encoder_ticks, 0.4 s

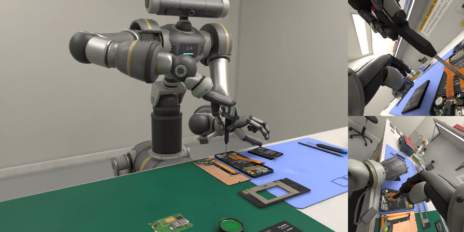R joints 111 55 -97 103 93 -35 -16, 670 -138 95, 12 9 -99, 51 85 14, 0, tips 12 33 104, 22 47 106, 5 46 105, -8 36 47, -19 35 43. L joints 54 -11 -52 71 -76 -88 76, 705 -28 50, 63 53 -56, -52 -25 -82, 19, tips 13 -24 104, 20 -55 105, 6 -55 105, -8 -34 56, -18 -32 50. Torso joints 163. Camera 1250 -619 298, -86 46 -23, 48 88 0
3309,2674,939,3224,3106,1647,1870,0,12,33,104,22,47,106,5,46,105,-8,36,47,-19,35,43,2658,1918,1459,2861,1178,1047,2909,19,13,-24,104,20,-55,105,6,-55,105,-8,-34,56,-18,-32,50,163

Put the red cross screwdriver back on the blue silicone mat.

3276,2659,987,3165,3259,1585,1634,0,14,46,99,19,37,102,4,40,102,-8,36,47,-18,35,43,2658,1918,1459,2861,1178,1047,2909,19,13,-23,104,21,-55,105,6,-55,105,-8,-34,55,-18,-32,50,163
